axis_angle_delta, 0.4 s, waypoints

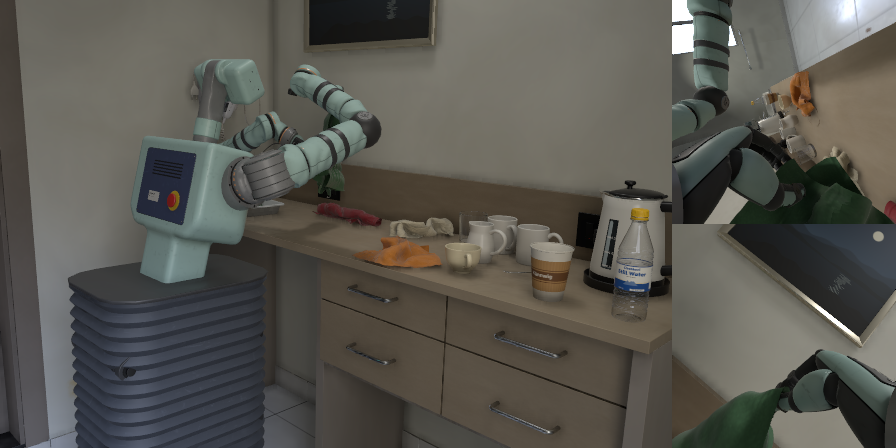R 604 46 1212, 57 17 -80, 82 -1 58, 0, tips 12 34 106, 17 41 105, 5 40 107. L 516 24 1052, 78 -26 -57, 32 95 0, 22, tips 13 -22 104, 17 -57 105, 3 -56 105. Base. Camera -797 -1386 1259, 68 70 -20, 72 -70 2

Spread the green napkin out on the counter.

right position: 0.0 -0.1 0.0; rotation: 0.63 0.77 -0.06 0.7; thumb: 0.2 2.2 -0.8; index: -0.1 -1.3 -0.6; middle: -0.2 -0.8 -0.5
left position: -0.1 0.0 0.1; rotation: 0.72 -0.53 0.45 0.2; gripper: 1.0; thumb: 0.0 -0.6 0.0; index: 0.0 0.6 0.0; middle: 0.0 0.8 0.0
base: 0.0 0.0 0.0
